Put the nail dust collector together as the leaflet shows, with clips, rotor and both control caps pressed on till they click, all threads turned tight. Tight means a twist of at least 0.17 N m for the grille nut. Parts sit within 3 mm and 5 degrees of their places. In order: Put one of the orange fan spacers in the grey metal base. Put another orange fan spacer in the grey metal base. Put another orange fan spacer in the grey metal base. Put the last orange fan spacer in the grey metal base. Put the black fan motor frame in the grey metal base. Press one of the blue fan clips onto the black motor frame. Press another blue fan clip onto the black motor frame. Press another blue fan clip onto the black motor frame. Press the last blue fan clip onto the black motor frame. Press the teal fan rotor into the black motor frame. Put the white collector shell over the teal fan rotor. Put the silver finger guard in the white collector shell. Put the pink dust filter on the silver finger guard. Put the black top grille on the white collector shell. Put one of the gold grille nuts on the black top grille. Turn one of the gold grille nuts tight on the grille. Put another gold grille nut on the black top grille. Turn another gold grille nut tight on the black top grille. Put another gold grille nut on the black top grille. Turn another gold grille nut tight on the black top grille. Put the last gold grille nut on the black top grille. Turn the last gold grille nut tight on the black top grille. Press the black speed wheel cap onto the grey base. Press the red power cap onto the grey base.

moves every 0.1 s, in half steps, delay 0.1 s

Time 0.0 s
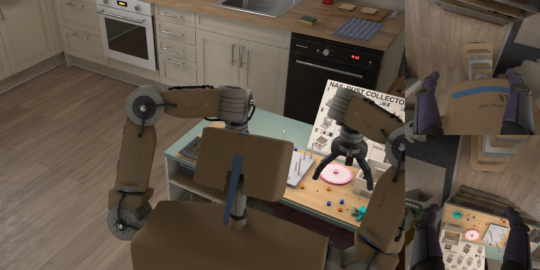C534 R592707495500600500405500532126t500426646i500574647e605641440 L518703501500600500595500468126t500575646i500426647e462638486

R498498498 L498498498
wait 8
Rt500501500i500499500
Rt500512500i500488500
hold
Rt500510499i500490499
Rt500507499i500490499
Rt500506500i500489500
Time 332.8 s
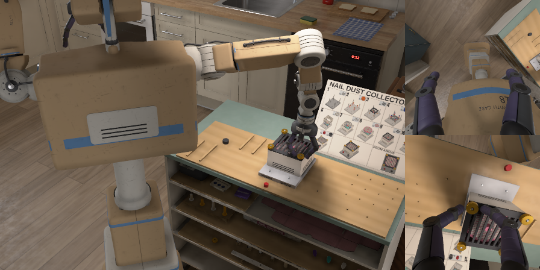C534 R585754590499600499404500527031t500476646i500523647e572637561 L400647607500600500597500522126t500575646i500426647e361581563

R498496498500390500500e500494510
R498496498502390500500
R498498498502388500500
R498498496500390500500
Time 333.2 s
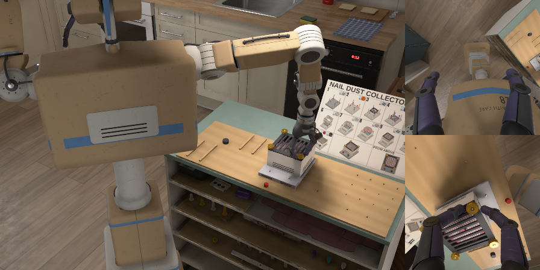C534 R585754589500600500416499446031t500476646i500523647e572635564 L400647607500600500597500522126t500575646i500426647e361581563

R498496498500390500500
R498496498500390500500
R498496496500388500500e500500506
R498496498502388502500
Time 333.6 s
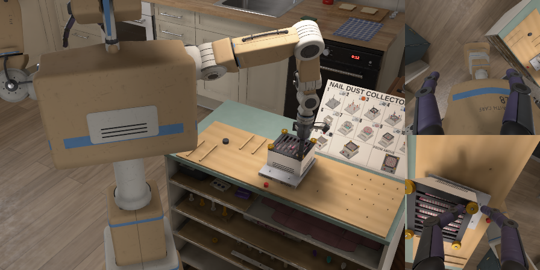C534 R585754589500600499485499401031t500476646i500523647e572633568 L400647607500600500597500522126t500575646i500426647e361581563

R500496498502390502500
R498498496500388500500t500504499i500494498
R498500498500396500500t500504500i500495500
R498500498500434500500t500504500
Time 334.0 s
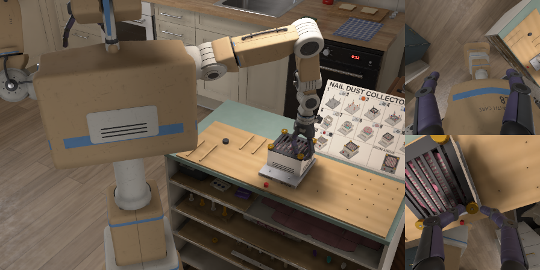C534 R585754589500600499563499422026t500478645i500521646e572632570 L400647607500600500597500522126t500575646i500426647e361581563

Rt500503501i500497501
Rt500504500i500496500
Rt500502500i500499500
Rt500505498i500492497
Rt500510496i500484494
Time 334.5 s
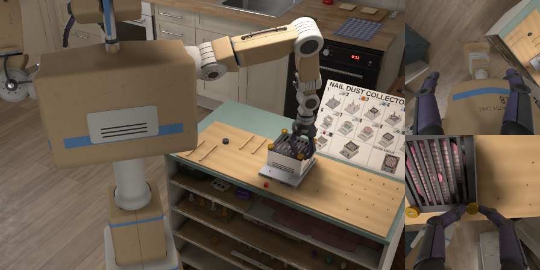C534 R585754589500600499577499436019t500482646i500517646e571632572 L400647607500600500597500522126t500575646i500426647e361581563

Rt500515494i500478490
R498496498502508500500
R498496498502546500500t500515494i500478491
R498496498500588500500
R498496498500608500500
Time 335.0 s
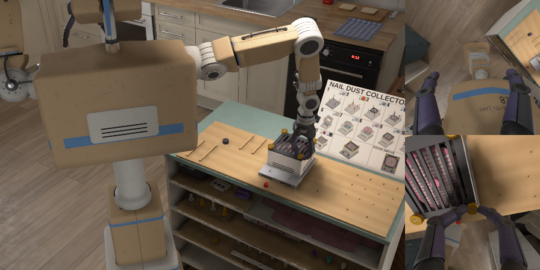C534 R585754589500600500559500419017t500482646i500516646e571632571 L400647607500600500597500522126t500575646i500426647e361581563

R498496498500612500500e502508486
R498496498500612498500
R498496498500614498500
R498496498500614500500e502508486
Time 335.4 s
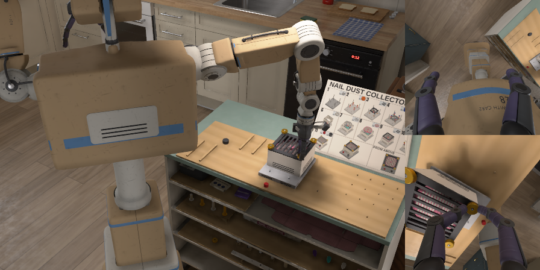C534 R585754589500600500478500402017t500482646i500516646e572633568 L400647607500600500597500522126t500575646i500426647e361581563

R498496498500610500500
R498496498498610500500
R498496498498610500500
R498496496500610498500e502512484
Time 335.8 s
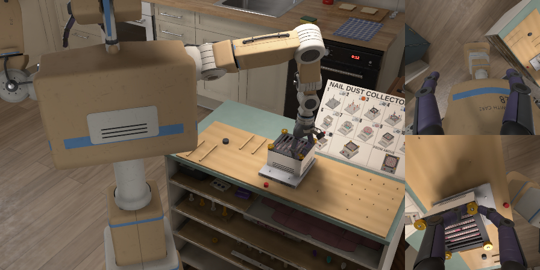C534 R584754590499600499412499452017t500482646i500516646e572635566 L400647607500600500597500522126t500575646i500426647e361581563

R500496496500612498500
R498496496500610500500
R498496496500610500500
R498496498500612500500e502516488
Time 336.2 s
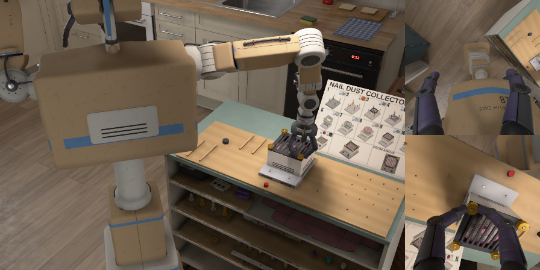C534 R585755590500600500406500534017t500482646i500516646e572637562 L400647607500600500597500522126t500575646i500426647e361581563

R498494496500614498500
R498494496500612498500
R498496496500612500500
R498496498500612500500e500518486
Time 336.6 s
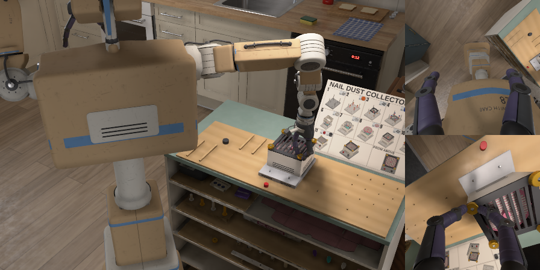C534 R585755590500600500464500593017t500483646i500516646e573639559 L400647607500600500597500522126t500575646i500426647e360581564

R498494496500610500500
R498494496500610500500
R498496498498612500500
R498496498500614500500e500518486
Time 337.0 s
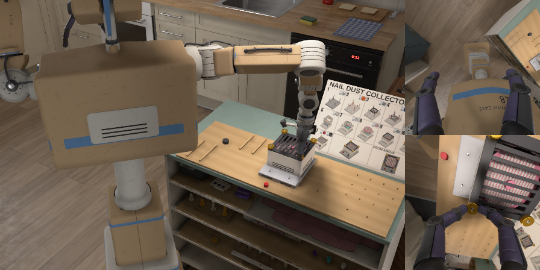C534 R585755589500600500546501589017t500483646i500517647e573642555 L400647607500600500597500522126t500575646i500426647e361581563

R498494498500612498500
R498494498500612498500
R498494498500604500500e498520488
R498494498500566500500
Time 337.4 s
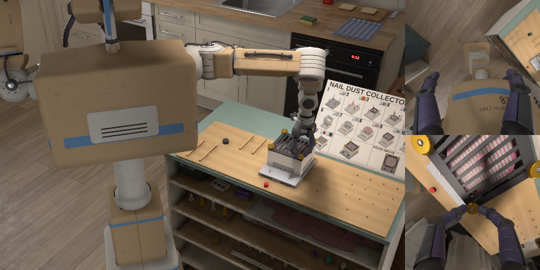C534 R585755589500600499597500525017t500483646i500517647e572646553 L400647607500600500597500522126t500575646i500426647e360581564

R498496498500524500500
hold
R498494498
Rt500511496i500483493
Rt500504499i500494498
Rt500499500i500501500
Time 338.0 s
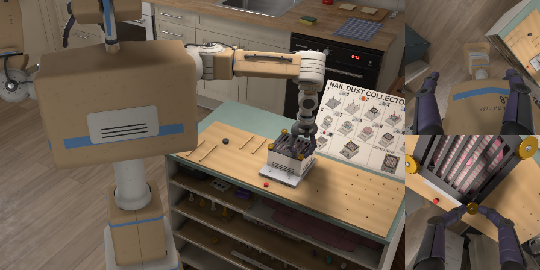C534 R585754589500600499600500505019t500482646i500517647e572648551 L400647607500600500597500522126t500575646i500426647e361581563

Rt500497500i500503500
Rt500495500i500505500
Rt500495500i500506500
Rt500497500i500504500
hold
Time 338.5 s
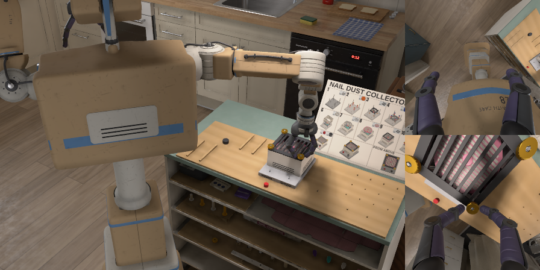C534 R585754589500600499600500505030t500476646i500523647e572648551 L400647607500600500597500522126t500575646i500426647e361581563

R498496498500492500500
R498496498500452500500
R498496498500410500500
R498496498502394500500
